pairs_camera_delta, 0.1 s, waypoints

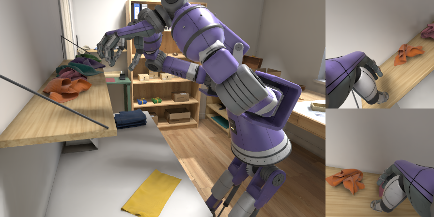R -219 -209 928, -31 95 0, -95 -31 -1, 40, tips 15 19 125, 21 75 126, 4 75 125, -13 74 122. L -119 -131 681, -28 91 30, 96 23 17, 40, tips 15 -20 124, 21 -74 125, 4 -74 125, -12 -75 122. Base. Camera 1460, 2 -94 -33

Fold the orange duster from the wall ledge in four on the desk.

R: position x=-12 y=+13 z=-17 rotation rx=-11.9 ry=+14.2 rz=+3.5 grip=+1 thumb thumb_x=+0 thumb_y=+0 thumb_z=+0 | L: position x=+0 y=+0 z=+0 grip=-1 thumb thumb_x=+0 thumb_y=+0 thumb_z=+0 | base forward=+1 left=-1 turn_left=+0.0
